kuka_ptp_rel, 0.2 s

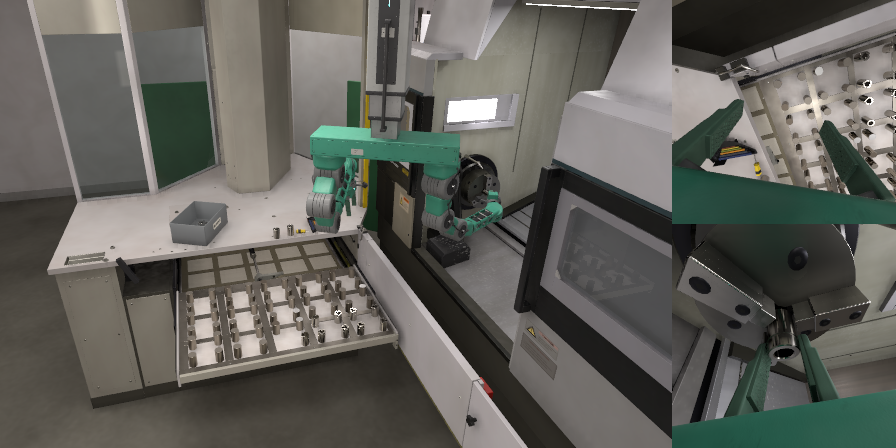R joints 32 4 38 48 101 -39 9, 682 -509 464, 100 3 0, 0 0 100, 35. L joints -2 -55 82 91 124 150 -150, 344 204 454, 8 -9 -99, -100 4 -9, 104. Torso joints 484. Base. Camera -1933 -245 1497, 87 20 -44, 23 -97 0

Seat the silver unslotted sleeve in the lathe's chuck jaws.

R: PTP_REL {A1 -0.37, A2 0.47, A3 -0.26, A4 -0.29, A5 0.01, A6 0.43, A7 -0.27}
R: GRIP(0.0)
